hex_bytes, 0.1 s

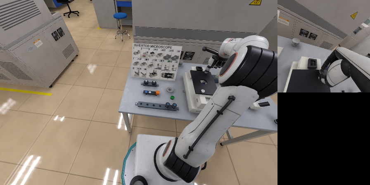R 547 545 628, 0 100 0, 60 0 80, 9, tips 20 45 177, 22 86 179, 9 63 108, -13 57 96, -30 57 86. Base. Camera 1435, 0 80 60, 100 0 0

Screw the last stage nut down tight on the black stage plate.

800800800800800800E618067E17F47F981E7F4800800800800800800800800800800800800
